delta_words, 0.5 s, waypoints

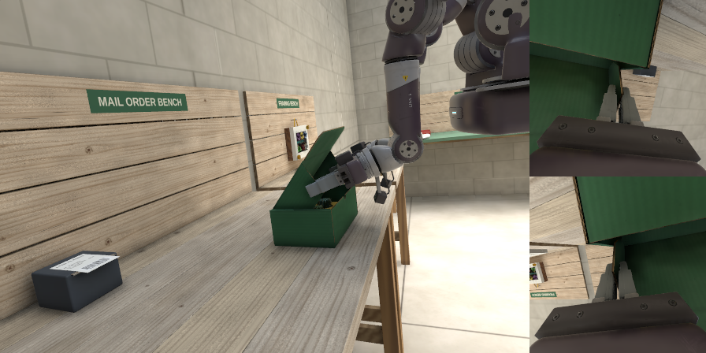R 194 162 1012, -75 34 57, -60 1 -80, 11. L 92 161 784, -93 33 17, -18 -1 -98, 11. Base. Camera 301, -2 15 99, 99 13 0

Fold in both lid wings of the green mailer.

R right 7 down 15 near 1 tipaway 3 tipleft 5 close 1 L right 5 down 14 near 3 tipaway 2 tipleft 5 close 2 B499499500
